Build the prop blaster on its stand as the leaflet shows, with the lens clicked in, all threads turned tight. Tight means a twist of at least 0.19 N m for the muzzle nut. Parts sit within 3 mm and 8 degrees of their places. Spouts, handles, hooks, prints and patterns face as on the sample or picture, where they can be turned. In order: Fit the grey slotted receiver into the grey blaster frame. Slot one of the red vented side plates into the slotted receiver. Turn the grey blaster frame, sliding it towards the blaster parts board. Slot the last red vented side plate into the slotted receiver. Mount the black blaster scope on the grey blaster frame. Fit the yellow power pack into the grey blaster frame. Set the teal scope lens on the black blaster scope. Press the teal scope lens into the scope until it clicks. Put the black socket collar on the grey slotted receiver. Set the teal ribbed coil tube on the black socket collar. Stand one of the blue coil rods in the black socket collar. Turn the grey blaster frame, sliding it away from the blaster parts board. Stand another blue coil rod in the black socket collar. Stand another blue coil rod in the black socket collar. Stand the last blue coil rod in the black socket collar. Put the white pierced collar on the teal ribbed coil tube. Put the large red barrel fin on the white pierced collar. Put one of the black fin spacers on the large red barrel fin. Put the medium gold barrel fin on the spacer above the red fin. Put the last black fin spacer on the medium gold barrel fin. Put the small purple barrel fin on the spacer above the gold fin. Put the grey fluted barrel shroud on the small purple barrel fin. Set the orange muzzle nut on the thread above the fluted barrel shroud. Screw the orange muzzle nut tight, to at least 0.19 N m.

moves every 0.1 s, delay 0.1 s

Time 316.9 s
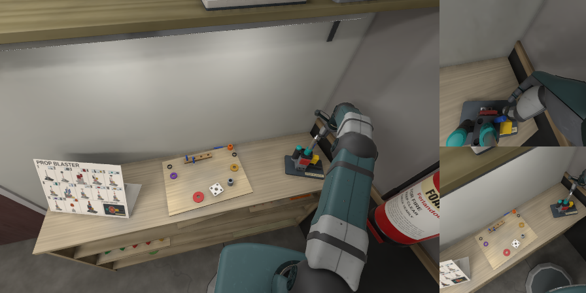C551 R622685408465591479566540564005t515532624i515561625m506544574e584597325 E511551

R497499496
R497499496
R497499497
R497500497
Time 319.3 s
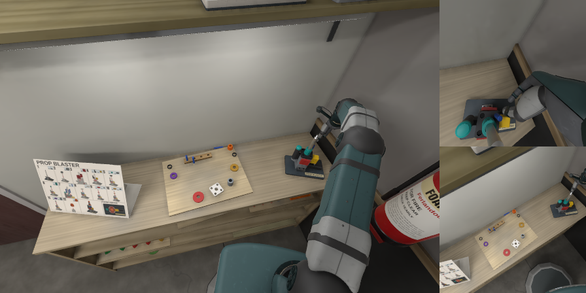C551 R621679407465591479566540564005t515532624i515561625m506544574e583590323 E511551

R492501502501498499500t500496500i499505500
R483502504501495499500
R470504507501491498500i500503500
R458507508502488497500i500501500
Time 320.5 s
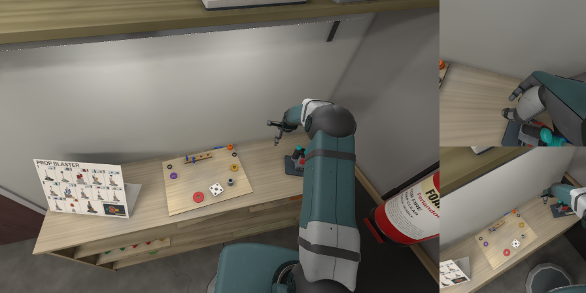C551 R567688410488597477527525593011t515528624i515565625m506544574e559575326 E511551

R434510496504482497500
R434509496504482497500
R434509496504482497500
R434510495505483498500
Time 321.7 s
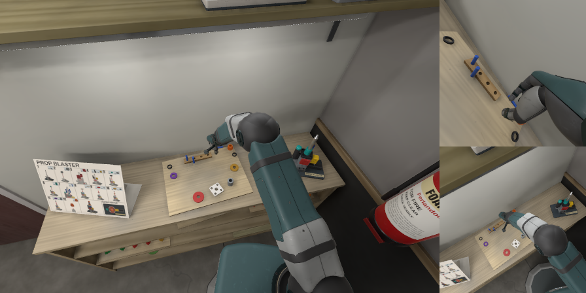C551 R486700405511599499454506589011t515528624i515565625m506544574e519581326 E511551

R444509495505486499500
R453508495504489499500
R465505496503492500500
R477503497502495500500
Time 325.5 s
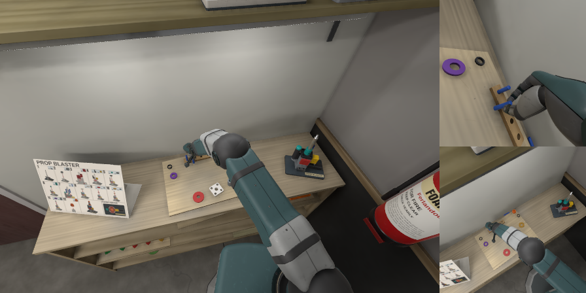C551 R459713403512599510435500576000t515536624i517557625m506544566e504597325 E511551

R506483500
R515482500500501499500m500501498
R528483501500503499500
R540483502500505499500
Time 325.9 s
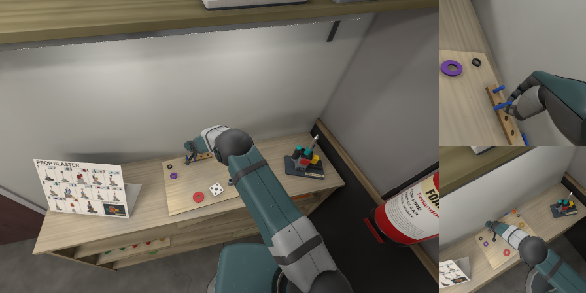C551 R462707403513599510436500577000t515536624i517557625m506544563e505591324 E511551

R550483502500506499500
R557484502500508499500
R561484503500509499500
R562484503500509499500
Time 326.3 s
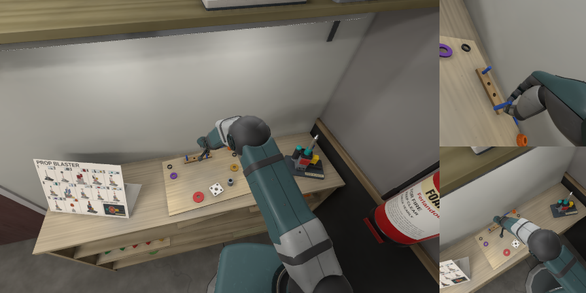C551 R481700404515598509443501582000t515536624i517557625m506545562e515580324 E511551

R563484503499509499500
R563484503499510499500
R563484503500510499500
R563484503500510499500
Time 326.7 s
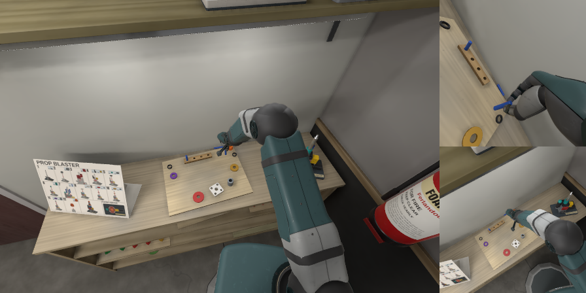C551 R507693405517598507455501589000t515536624i517557625m506545562e527571324 E511551

R563483504500510499500
R563483503499510499500
R563484503499510499500
R563484503500510499500
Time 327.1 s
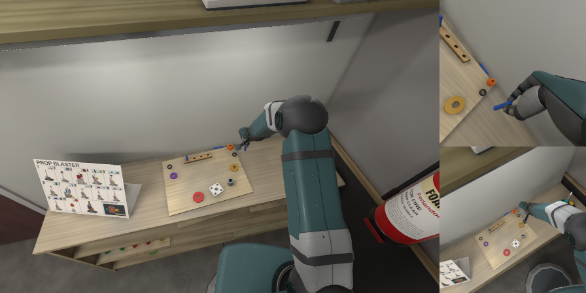C551 R533686406519598504469502595000t515536624i517557625m506545562e539565321 E511551

R563484503500510499500
R563484502500510499500
R564484502500510499500
R564483503499510499500
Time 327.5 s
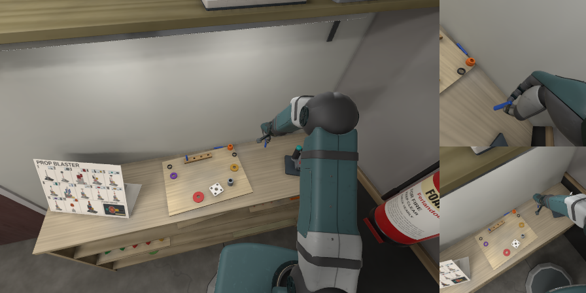C551 R559679407520598501484502599000t515536624i517557625m506545562e551561319 E511551

R563485503499509499500
R563487502500509499500
R559491499500509499500
R552497496500507499500
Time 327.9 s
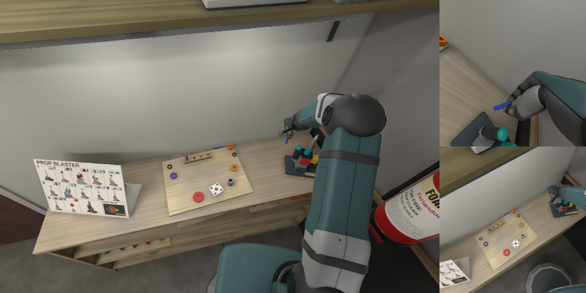C551 R585673408521598497498503600000t515536624i517557625m506545562e561561317 E511551

R540505494500505499500
R527514492500504499500
R517518491
R511516493500501500500
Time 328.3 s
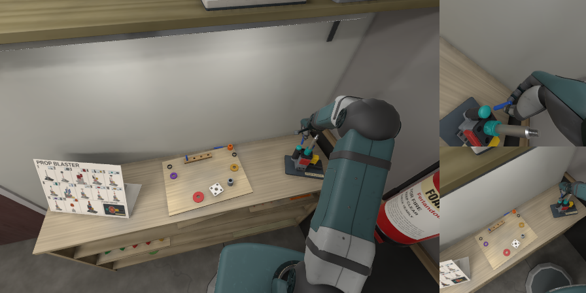C551 R602674406522598495507504600000t515536624i517557625m506545562e569564317 E511551

R506512495500501500500
hold
Rt502512496
hold
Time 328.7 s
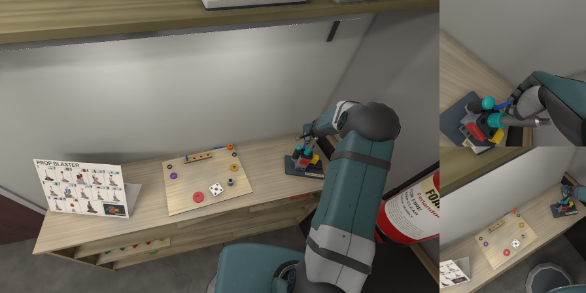C551 R605680403522597495508504600000t515536624i517557625m506545562e571566317 E511551

hold
hold
R499503499502498497500
R499507498504496495500
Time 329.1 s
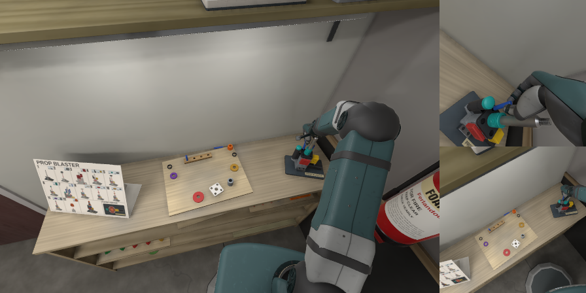C551 R605679403522597495508504600000t516536624i517557625m506545562e571566317 E511551

R499510499503497496500
R499510500
R500507500
hold
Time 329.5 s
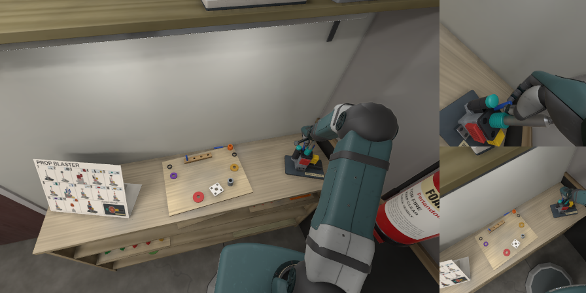C551 R605683403527596499504500600000t516536624i517557625m506545562e571568318 E511551

hold
hold
hold
Rt501506498i500494498
Rt501500500i500499500
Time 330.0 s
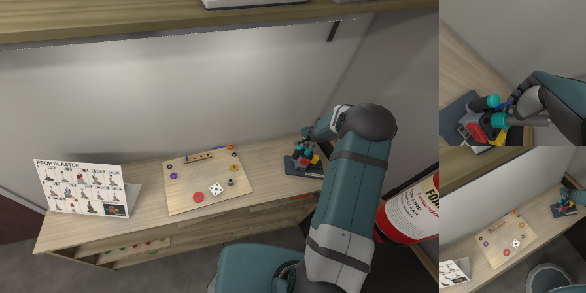C551 R605684403527596499504500600000t516536624i517557625m506545562e571568318 E511551

Rt500498500i500502500
Rt500497500i500503500
hold
hold
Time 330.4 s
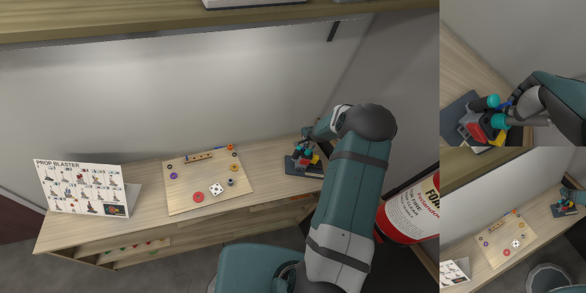C551 R605684403527596499504500600003t516534624i516560625m507545562e571568318 E511551

Ri500501500
hold
R500496500t499498500
R499489500
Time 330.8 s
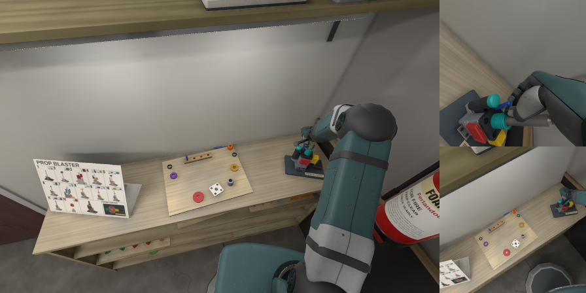C551 R605684403527596499504500600005t516533624i516561625m507545562e571568318 E511551

R497485500500499500500m500500502
R493486500i500501500m500500504
R493491501500499500500i499502500m500499508
R496496500m500499505
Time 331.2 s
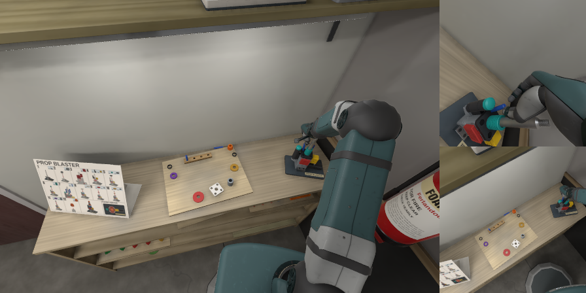C551 R603678403527596500503499600007t515532624i516561625m507545565e569564317 E511551

R499499500m500500502
Rt500499501m500500502
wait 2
Rm500500502
Rm500500502
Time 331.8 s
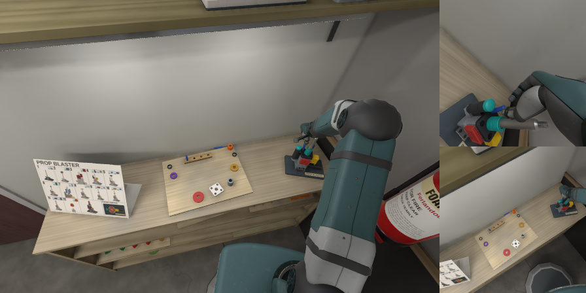C551 R603677403527596500503499600008t515531625i515563625m507544572e569564316 E511551

Rm500500502
R500498500498501501500t500498500i500502500m499500502
R499496500494502504500
R500495499490505507500m500500501
R503495499487507510500
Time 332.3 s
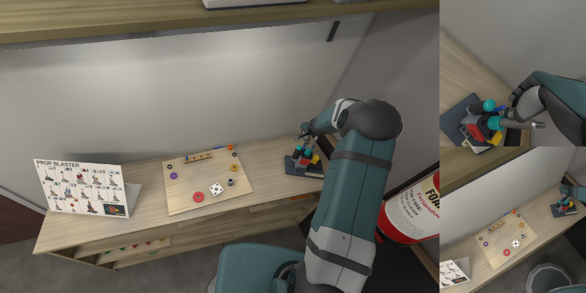C551 R602676403523597494505505600010t515529625i515564625m506544574e569564316 E511551

R504499499488507509500
R503505499492505505500
R502506499497502502500
hold
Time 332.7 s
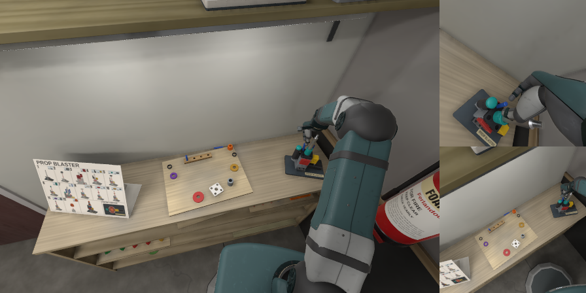C551 R603677402511597478512520597011t515529625i515565625m506544574e570568318 E511551

R500500500500500500500
hold
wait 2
R504502504
R507505507
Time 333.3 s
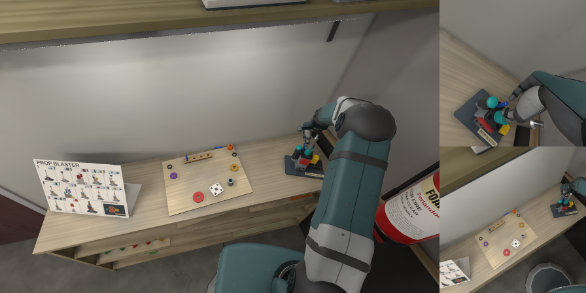C551 R603677402511597478512521597011t515529625i515565625m506544574e571568319 E511551

R508508509500501500500
R507509508
R505509505
R502509502
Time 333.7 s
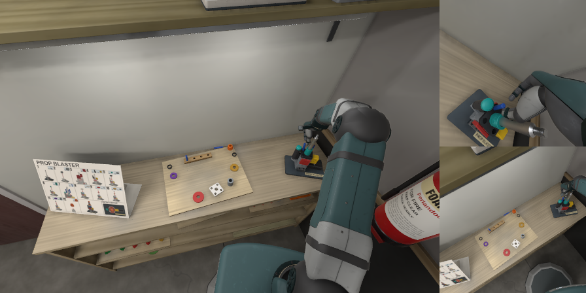C551 R606680405511597478513521597011t515529625i515565625m506544574e572573321 E511551

R500507500
hold
hold
hold
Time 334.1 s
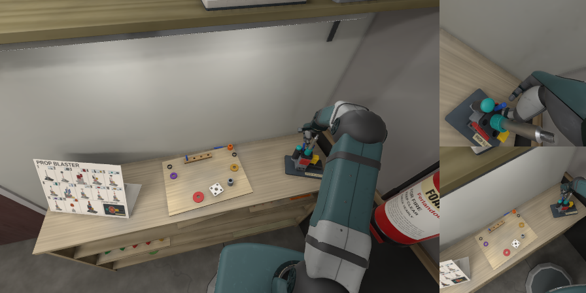C551 R607683406511597478513521597011t515529625i515565625m506544574e573575322 E511551

Rt500506500i500496500
hold
Rt500506500i500496500
Rt500506499i500495500
Rt500501499
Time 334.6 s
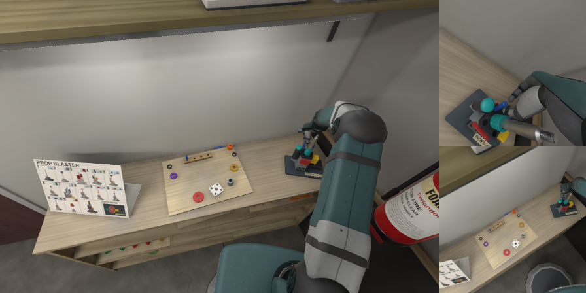C551 R607683406511597478513521597004t515534625i516561625m506544574e573575322 E511551

Ri501495500
Rt501499500i501495500
Rt501499500i501495500
Ri500495500
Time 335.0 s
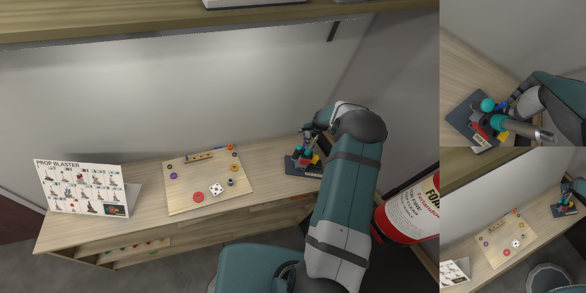C551 R607683406511597478513521597000t515535624i516555626m506544574e573575322 E511551

Rt500504499i500497498
Rt501508498i501495497m500500497
Rt501506498
Rt500502500i500500501m500500497
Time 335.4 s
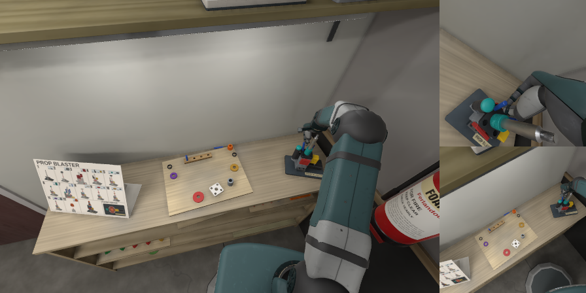C551 R606683406511597478513521597000t515537624i517550624m506544573e573575322 E511551

Ri500501501m500500497
Rt500501501i500501501m500500503
Rt500503501i500500501
Rt500504500i500499500
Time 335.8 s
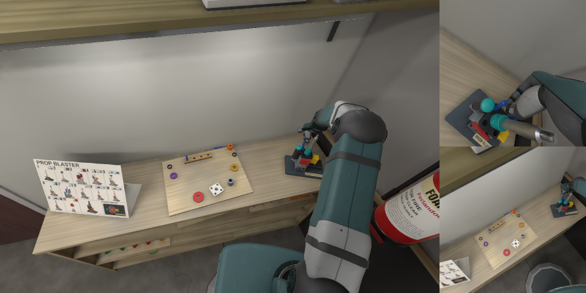C551 R606683406511597478513521597000t515538624i517551625m507543571e573575322 E511551

Rt500505500
Rt500504499i500496499
Rt501508497i501492497m500500497
Rt501504498i501494498
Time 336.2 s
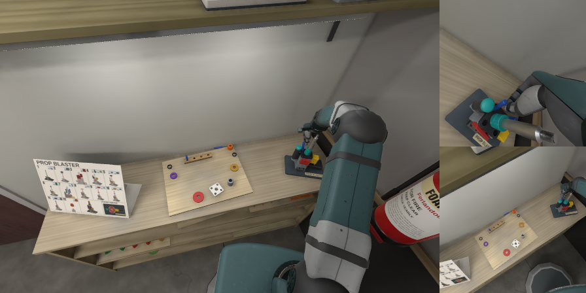C551 R607683406511597478513521597000t515540625i517552626m506544574e573575322 E511551

R500500499t501506498i501494498m500500497
R499499497t501505499i501495499m500500497
R499499495m500500497
R498499494
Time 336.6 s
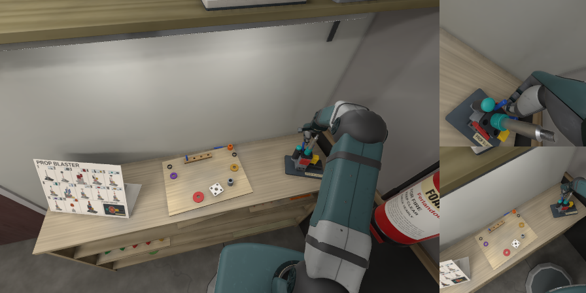C551 R606683405511597478513521597000t515540624i517551626m507544570e573575322 E511551

Rt501505499i500498500
R499500498t501505499i500499500m500500502
Rt501508498i501495499m500500503
Rt501509497i501492497m500500499
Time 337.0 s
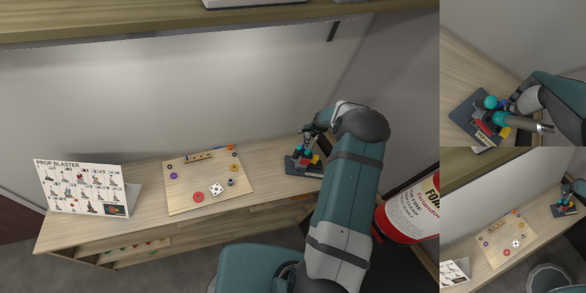C551 R606683404511597478513521597000t515540625i517551626m507544569e573573321 E511551

Rt501509497m500500497
Rt501503499i500499500m500500498
Rt501503499i500502500m500500502
Rm500500504
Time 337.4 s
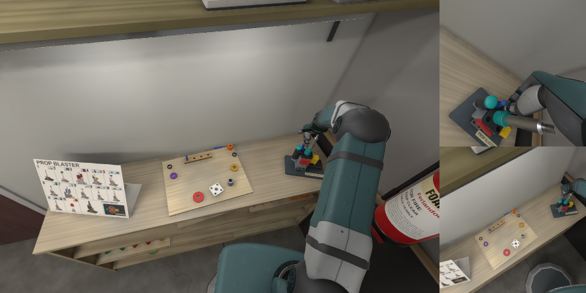C551 R606683404511597478513521597000t514539625i517549625m507544568e573573321 E511551

Rt500504499m500500504
Rt500503499m500500503
Rt501500499i500504501
Rt501495499i499510501m500500502
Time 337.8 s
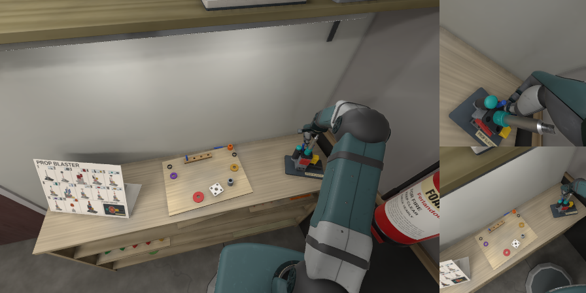C551 R606683404511597478513521597000t514539625i517550625m507543572e573573321 E511551

Rt500491500i498514501
Rt500492500i498515501
Ri499507499
hold
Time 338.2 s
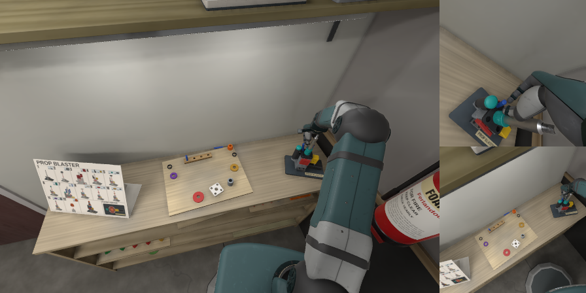C551 R606683404511597478513521597006t515531625i516561627m507543574e573573321 E511551

Rt501500500
R500499500
R500494500t500501500
R500488500
